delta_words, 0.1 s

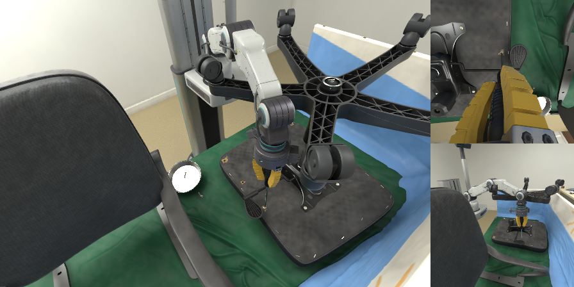R 112 554 349, 2 100 -7, -72 -4 -70, 16. Camera 1549, -6 74 67, 100 9 0

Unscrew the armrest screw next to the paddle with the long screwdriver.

R up 1 tipaway 1 cw 27 tipright 2 close 12
